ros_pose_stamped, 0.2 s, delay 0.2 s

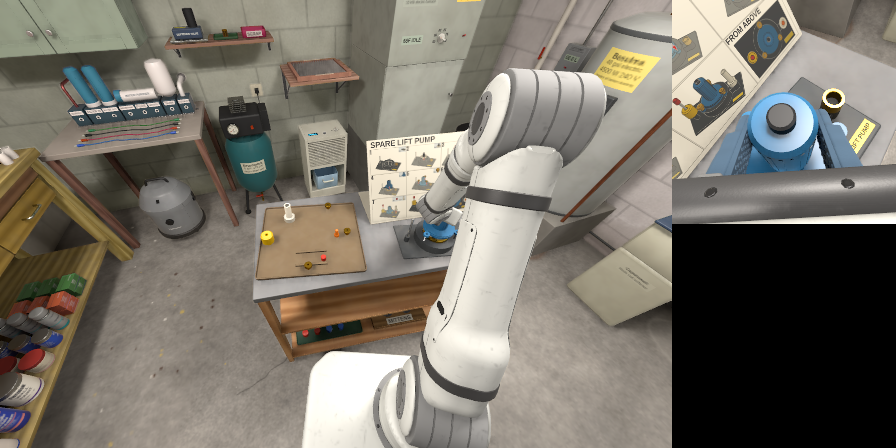R 606 -180 150, 59 -49 -64, -64 -77 0, 51. Base. Camera 4 154 730, 67 4 -74, 6 -100 0
pose: {position: {x: 0.6055, y: -0.1803, z: 0.1500}, orientation: {x: 0.853, y: -0.305, z: 0.398, w: 0.143}}
gripper: {position: 0.0514}
base: {forward: 0.0000, left: 0.0000, turn_left: 0.000}

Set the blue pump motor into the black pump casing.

pose: {position: {x: 0.6053, y: -0.1793, z: 0.1387}, orientation: {x: 0.852, y: -0.305, z: 0.400, w: 0.144}}
gripper: {position: 0.0454}
